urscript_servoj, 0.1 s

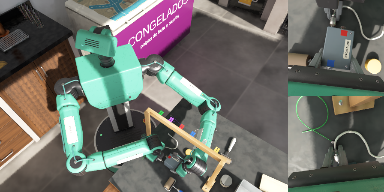R joints 78 6 -91 95 -100 84 -122, 478 116 813, -4 8 -100, -51 85 9, 13. L joints 61 37 -62 86 -84 105 -102, 564 195 826, -43 -26 -86, -52 86 0, 60. Torso joints 561. Base. Camera 939 -44 2047, -58 15 -80, 32 94 -6
servoj([1.3561, 0.1035, -1.5920, 1.6619, -1.7473, 1.4660, -2.1235]) # right
rq_move(225) # right
servoj([1.0632, 0.6517, -1.0788, 1.5026, -1.4636, 1.8276, -1.7727]) # left
rq_move(116) # left
set_torso([0.561])
set_base([0.000, 0.000, 0.0000])

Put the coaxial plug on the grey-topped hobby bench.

servoj([1.3534, 0.1017, -1.5953, 1.6574, -1.7499, 1.4641, -2.1257]) # right
rq_move(255) # right
servoj([1.0624, 0.6533, -1.0792, 1.5063, -1.4700, 1.8220, -1.7737]) # left
rq_move(139) # left
set_base([0.000, 0.000, -0.0005])
